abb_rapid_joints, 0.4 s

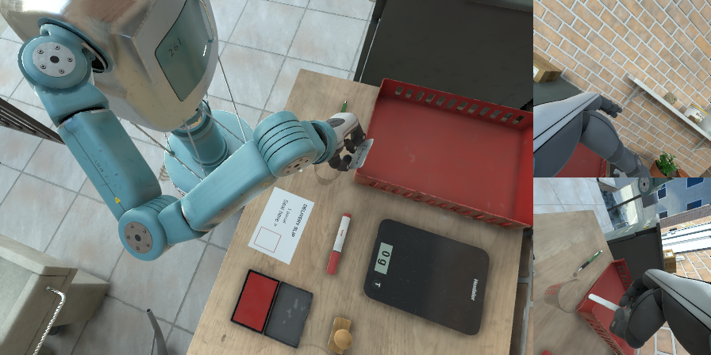R joints 67 39 -38 103 69 -75 -48, 591 -166 139, 53 -6 -85, 11 99 0, 1, tips 18 34 106, 19 56 108, 6 44 66. L joints 79 21 -33 136 33 -89 125, 474 14 412, 35 -93 -15, -94 -34 -5, 96, tips 15 12 123, 21 -106 124, 4 -106 125. Torso joints 245. Camera 557 -419 679, -19 28 -94, 93 35 -9
T_ROB_R: MoveAbsJ [66.7,38.6,-38.0,103.4,69.2,-74.8,-48.2], vmax, fine, tool0;
T_ROB_R: g_MoveTo 0.9;
T_ROB_R: Set_thumb [18.3,34.1,106.3];
T_ROB_R: Set_index [18.6,55.9,108.0];
T_ROB_R: Set_middle [6.5,44.2,66.3];
T_ROB_L: MoveAbsJ [78.8,21.5,-33.3,136.4,32.5,-88.6,125.0], vmax, fine, tool0;
T_ROB_L: g_MoveTo 96.0;
T_ROB_L: Set_thumb [15.1,11.9,123.1];
T_ROB_L: Set_index [21.2,-105.6,124.3];
T_ROB_L: Set_middle [4.1,-106.1,125.3];
Set_torso [244.7];

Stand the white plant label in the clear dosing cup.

T_ROB_R: MoveAbsJ [62.1,41.0,-37.2,107.9,64.5,-68.9,-49.0], vmax, fine, tool0;
T_ROB_R: g_MoveTo 0.0;
T_ROB_R: Set_thumb [18.4,36.2,105.2];
T_ROB_R: Set_index [19.2,52.9,106.6];
T_ROB_R: Set_middle [6.5,44.2,66.5];
